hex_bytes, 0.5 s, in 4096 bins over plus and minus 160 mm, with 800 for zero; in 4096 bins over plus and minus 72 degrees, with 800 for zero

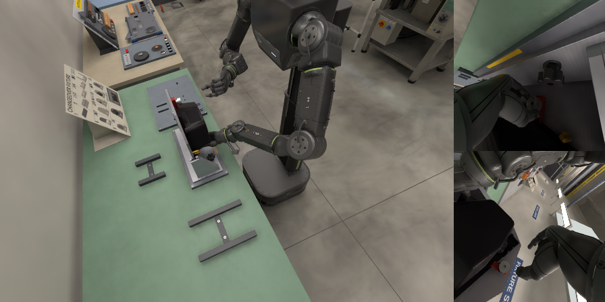R -136 524 647, -93 0 -38, 37 -12 -92, 26, tips 13 13 104, 12 66 105, 6 36 62, -8 34 55, -18 33 50. L -204 737 544, -92 -8 -37, 31 -75 -59, 11, tips 13 -24 103, 12 -58 105, 5 -37 53, -8 -35 47, -19 -35 43. Base. Camera 1701, -9 82 57, 99 11 0

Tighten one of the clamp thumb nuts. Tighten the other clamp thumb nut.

80380C803800800800AE28008008008008008008008008008008008008008008007E58067FB800800800CD57C89C78E079C5FE902800800800800800800800800800800800800
